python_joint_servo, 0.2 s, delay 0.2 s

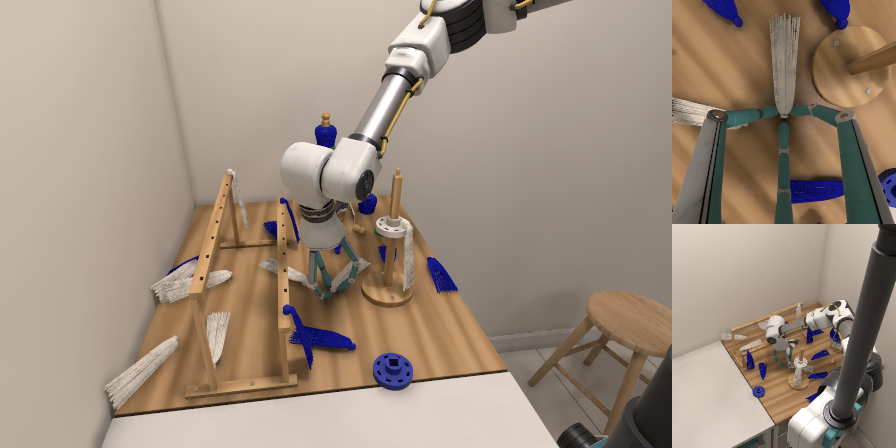R joints 70 47 -110 75 83 -67 -63, 525 -436 15, -19 -14 -97, -13 99 -12, 20, tips 0 -16 199, 14 8 199, -14 8 199. Torso joints 534. Base. Camera 765 137 518, -34 -80 -49, -92 39 1
arm.servo_j([1.224, 0.817, -1.923, 1.309, 1.448, -1.165, -1.104])
arm.gripper.move(0.020)
arm.move_thumb(0.000, -0.016, 0.199)
arm.move_index(0.014, 0.008, 0.199)
arm.move_middle(-0.014, 0.008, 0.199)
torso.move(0.534)
base.move(0.000, 0.000, 0.000)

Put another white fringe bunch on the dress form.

arm.servo_j([1.215, 0.813, -1.922, 1.300, 1.446, -1.157, -1.107])
arm.gripper.move(0.007)
arm.move_thumb(0.000, -0.010, 0.197)
arm.move_index(0.006, 0.003, 0.197)
arm.move_middle(-0.006, 0.003, 0.197)
